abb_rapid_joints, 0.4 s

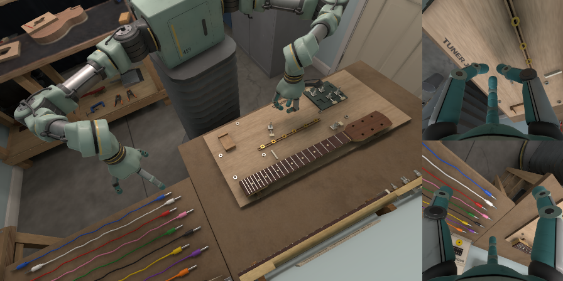R joints 89 74 -80 109 -129 121 84, 419 -423 167, 1 0 -100, 0 100 0, 142, tips 0 -82 147, 71 41 147, -71 41 147. L joints 82 39 -86 112 -133 112 27, 454 168 90, 0 1 -100, 99 -15 0, 18, tips 0 17 147, 15 -8 146, -15 -8 146. Torso joints 397. Base. Camera 795 -282 739, -51 17 -84, 53 83 -16
T_ROB_R: MoveAbsJ [88.9,73.5,-80.3,109.3,-129.3,121.0,84.4], vmax, fine, tool0;
T_ROB_R: g_MoveTo 142.1;
T_ROB_R: Set_thumb [0.0,-81.8,146.7];
T_ROB_R: Set_index [70.7,40.8,146.7];
T_ROB_R: Set_middle [-70.7,40.8,146.7];
T_ROB_L: MoveAbsJ [82.2,39.0,-85.8,112.3,-132.9,112.4,27.5], vmax, fine, tool0;
T_ROB_L: g_MoveTo 17.9;
T_ROB_L: Set_thumb [0.0,17.0,146.7];
T_ROB_L: Set_index [14.6,-8.2,146.3];
T_ROB_L: Set_middle [-14.9,-8.1,146.2];
Set_torso [397.5];
Set_base [0.0,0.0,0.0];

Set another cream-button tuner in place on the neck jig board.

T_ROB_R: MoveAbsJ [88.9,73.5,-80.2,109.4,-129.3,121.1,84.5], vmax, fine, tool0;
T_ROB_L: MoveAbsJ [84.0,28.0,-89.2,107.8,-131.3,109.3,14.7], vmax, fine, tool0;
T_ROB_L: g_MoveTo 17.7;
T_ROB_L: Set_thumb [0.0,16.5,146.8];
T_ROB_L: Set_index [14.3,-8.2,147.2];
T_ROB_L: Set_middle [-15.1,-8.0,146.1];
